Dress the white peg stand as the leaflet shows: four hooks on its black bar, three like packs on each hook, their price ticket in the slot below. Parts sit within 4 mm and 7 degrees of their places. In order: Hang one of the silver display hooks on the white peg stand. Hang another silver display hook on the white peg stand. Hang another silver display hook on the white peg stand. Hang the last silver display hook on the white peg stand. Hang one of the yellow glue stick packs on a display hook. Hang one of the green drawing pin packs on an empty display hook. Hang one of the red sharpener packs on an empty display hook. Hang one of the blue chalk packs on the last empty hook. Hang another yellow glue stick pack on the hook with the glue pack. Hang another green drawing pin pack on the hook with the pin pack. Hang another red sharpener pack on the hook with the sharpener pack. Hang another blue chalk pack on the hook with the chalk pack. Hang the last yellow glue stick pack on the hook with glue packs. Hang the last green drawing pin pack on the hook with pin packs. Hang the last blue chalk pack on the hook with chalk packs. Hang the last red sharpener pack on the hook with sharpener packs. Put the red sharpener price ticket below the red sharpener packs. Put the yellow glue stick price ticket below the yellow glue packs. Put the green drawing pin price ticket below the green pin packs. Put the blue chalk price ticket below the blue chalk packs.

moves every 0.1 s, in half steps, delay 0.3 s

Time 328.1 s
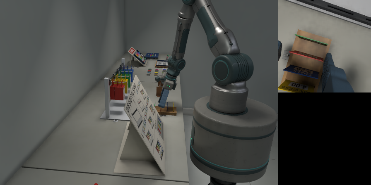C520 R536649596471595503512500599083e569496566

R502498498500500500483
hold
hold
hold
hold
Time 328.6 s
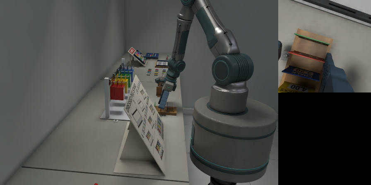C520 R536650595471596503512500599083e568498568

hold
R500496498500500500495
hold
hold
R502498498
hold
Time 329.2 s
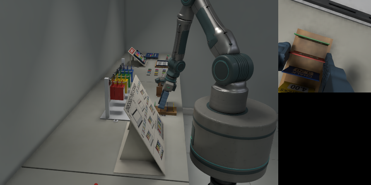C520 R536650595471596503512500599069e568498568

R502496498
R502484498
R502468496
R498450496
R489440495
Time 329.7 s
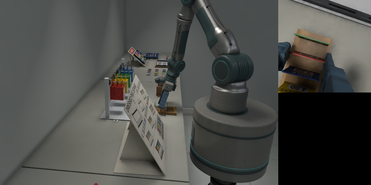C520 R536650595471596503512500599069e568498568

R471442489
R452450483
R435470481
R427490478500500500500
R423502478
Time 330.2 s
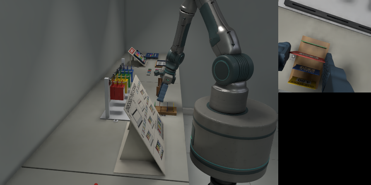C520 R533638594471596503512500599069e571489558

R425508478
R436516483
R450524485
R469526491
R485526496500500500500
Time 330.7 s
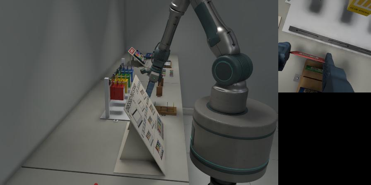C520 R514636589472596503512500599069e561490552

R498514498
hold
R502498498
hold
hold
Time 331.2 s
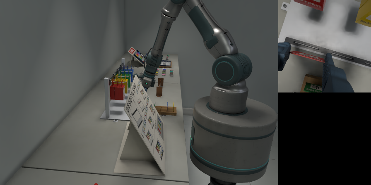C520 R506643588472596503512500599069e553495554

R495500491
R486500483
R482502480502500502500
R482502482
R486504483
